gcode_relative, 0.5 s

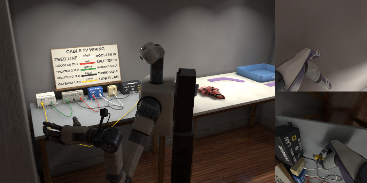R 242 -711 60, 99 -2 -12, -12 -12 -99, 0, tips 16 37 124, 16 60 126, 7 45 63, -10 43 56, -22 42 51. L 370 502 385, 75 -66 1, -66 -75 -9, 96, tips 15 12 123, 21 -106 124, 4 -106 125, -13 -107 122, -28 -104 102. Base. Camera -66 1326 849, 15 -92 -36, -99 -16 0

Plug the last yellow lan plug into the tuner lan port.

T1 G91 G1 X-3.2 Y-70.2 Z-16.3 A4.5 B-6.0 C-1.1 S0.0
